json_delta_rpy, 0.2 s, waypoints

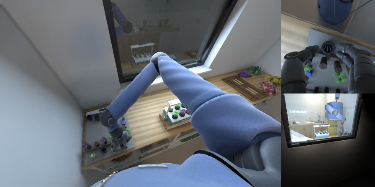R 379 69 76, 0 0 -100, -38 93 0, 54, tips 0 -39 176, 15 38 178, -15 37 178. Base. Camera 135 -19 886, 66 -14 -74, -21 -98 0

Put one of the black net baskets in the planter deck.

{"arm": {"position": {"x": 0.3, "y": 0.2, "z": -6.9}, "rotation": {"roll": 0.1, "pitch": -0.1, "yaw": 0.0}, "grip": 0.29, "thumb": {"thumb_x": 0.0, "thumb_y": 4.5, "thumb_z": 0.0}, "index": {"index_x": 0.0, "index_y": -4.6, "index_z": 0.0}, "middle": {"middle_x": 0.0, "middle_y": -6.0, "middle_z": 0.0}}}
